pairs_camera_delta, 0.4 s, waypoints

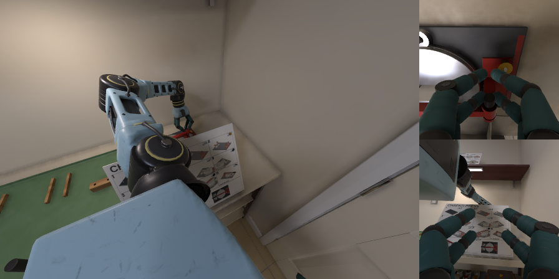R 191 329 294, -45 -88 15, 87 -39 31, 36, tips 19 -26 131, 19 26 131, -19 26 131, -19 -27 131. L -138 -61 780, 12 82 56, 85 -37 37, 4, tips 18 10 131, 19 -10 131, -19 -11 129, -19 12 129. Base. Head 63 46. Camera 1411, 0 -70 -72

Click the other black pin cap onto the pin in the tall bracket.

R: position x=+0 y=+0 z=+0 grip=+1 thumb thumb_x=+0 thumb_y=+0 thumb_z=+0 index index_x=+0 index_y=+0 index_z=+0 middle middle_x=+0 middle_y=+0 middle_z=+0 ring ring_x=+0 ring_y=+0 ring_z=+0 | L: position x=+0 y=+0 z=+0 grip=+10 thumb thumb_x=+0 thumb_y=+6 thumb_z=+0 index index_x=+0 index_y=-6 index_z=+0 middle middle_x=+0 middle_y=-6 middle_z=+1 ring ring_x=+0 ring_y=+6 ring_z=+1 | base forward=+0 left=+0 turn_left=+0.0
